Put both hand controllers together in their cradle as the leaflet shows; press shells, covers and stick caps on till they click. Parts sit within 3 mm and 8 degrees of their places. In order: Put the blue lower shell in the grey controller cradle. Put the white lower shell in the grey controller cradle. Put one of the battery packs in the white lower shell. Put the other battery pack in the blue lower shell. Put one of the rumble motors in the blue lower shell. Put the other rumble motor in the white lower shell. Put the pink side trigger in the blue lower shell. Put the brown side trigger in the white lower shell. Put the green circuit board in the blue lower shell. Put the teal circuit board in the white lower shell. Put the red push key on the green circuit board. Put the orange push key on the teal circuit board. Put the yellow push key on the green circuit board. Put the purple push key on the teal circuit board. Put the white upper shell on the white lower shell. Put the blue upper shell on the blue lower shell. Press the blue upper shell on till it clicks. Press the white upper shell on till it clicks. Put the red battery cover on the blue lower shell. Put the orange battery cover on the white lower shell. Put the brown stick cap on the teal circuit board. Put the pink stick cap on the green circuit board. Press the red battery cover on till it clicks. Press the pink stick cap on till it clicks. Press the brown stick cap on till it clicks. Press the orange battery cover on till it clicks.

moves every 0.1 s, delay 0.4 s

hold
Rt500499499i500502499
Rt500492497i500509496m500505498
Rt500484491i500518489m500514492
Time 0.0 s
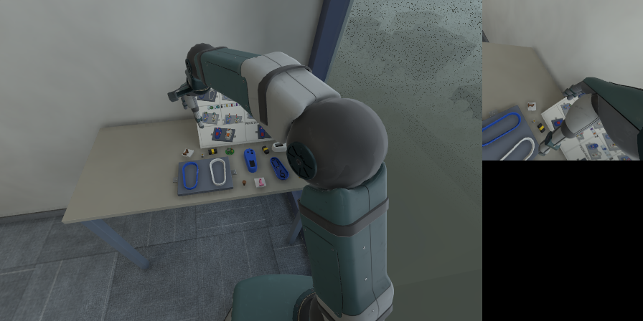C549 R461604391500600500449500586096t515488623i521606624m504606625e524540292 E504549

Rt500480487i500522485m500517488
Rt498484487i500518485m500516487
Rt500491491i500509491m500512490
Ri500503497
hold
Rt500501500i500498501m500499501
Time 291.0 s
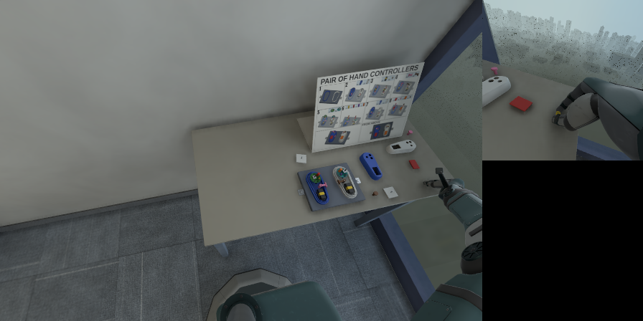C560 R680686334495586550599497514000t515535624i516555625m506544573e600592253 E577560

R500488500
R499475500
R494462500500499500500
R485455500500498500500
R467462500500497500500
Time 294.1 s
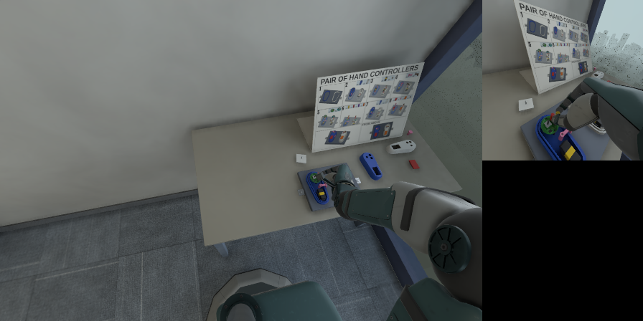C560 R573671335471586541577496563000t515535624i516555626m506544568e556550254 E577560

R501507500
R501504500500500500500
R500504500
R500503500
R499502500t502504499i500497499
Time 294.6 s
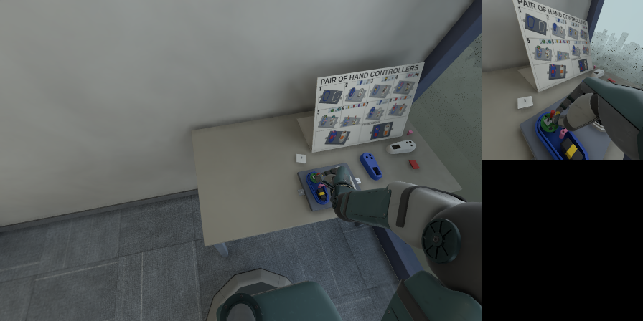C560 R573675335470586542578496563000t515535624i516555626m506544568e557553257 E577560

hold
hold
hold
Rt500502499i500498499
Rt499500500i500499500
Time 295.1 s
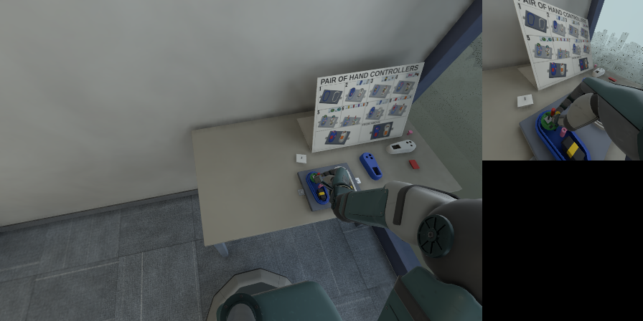C560 R573676335470586542578496563000t516535624i516555626m506544568e557554258 E577560

Rt500498500i500502500
Rt500496500i499504500
hold
Rt500499500i499505500m500500501
Rt500502500i500503500m500500502
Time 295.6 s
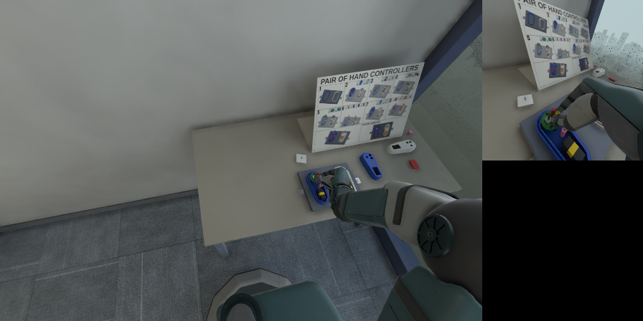C560 R573676335470586542578496563001t516534624i516556626m506544568e557554258 E577560

Ri500501500m500499503
Rt499501500m500499503
Rm500500502
Rm500500502
Rm500501502
hold
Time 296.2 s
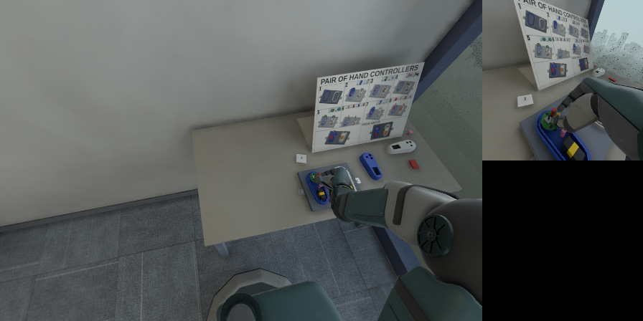C560 R573676335470586542578496563004t516533624i516561626m506543571e557554258 E577560

R500494499
R500484499
R494477506502500501500
R484476516504500503500
R474483527506499505500t500497500i500503499
R466493536507498506500
R463502538507498507500
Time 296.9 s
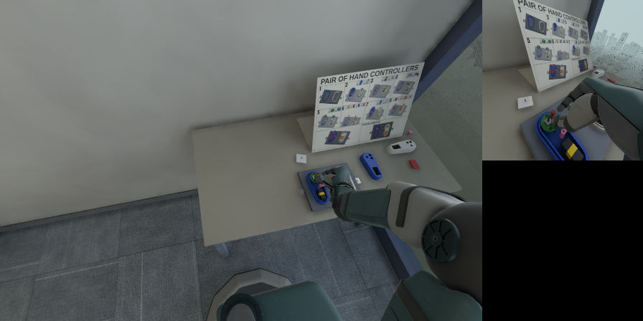C560 R573673335470586542578496563005t515533624i516561626m506544574e556552255 E577560

R464508537507498507500
R469510531506498506500
R476509523505499505500
R485506514503499503500
hold
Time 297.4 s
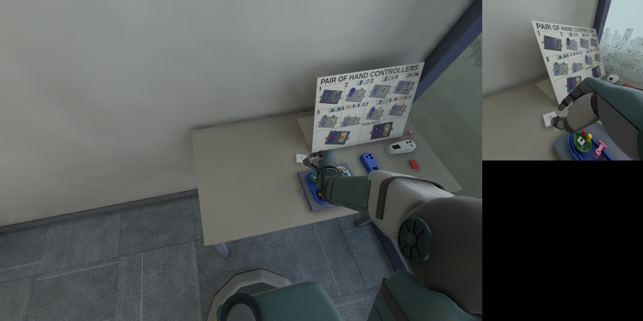C560 R559666350462578550577497564008t515530624i516563625m506544574e550553258 E577560

R498500501
R500500500
hold
B502500500
B507500500
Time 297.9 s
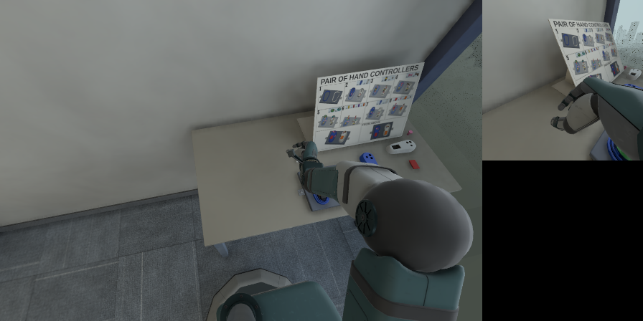C560 R548670361455571554575498566009t515530624i516563625m506544574e546560266 E577560

B514500500
B522500500
B530500500
B537500500
B543500500
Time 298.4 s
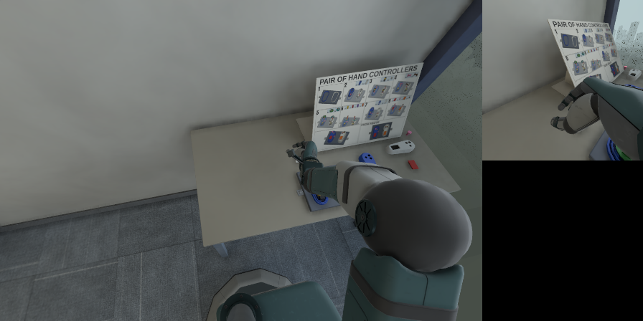C560 R548669361455571554575497566009t515530624i516563625m506544574e545560266 E577560

B548500500
B554500500
B559500500
B563500501
B566500501
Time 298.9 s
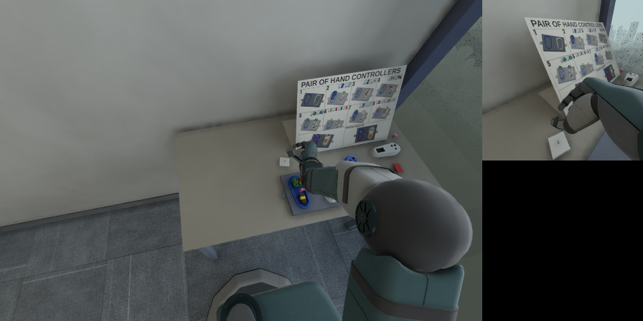C560 R548670361455571554575497566009t515530624i516563625m506544574e544560265 E577560

B569500500
B571500500
B572500500
B572500500
B571500500
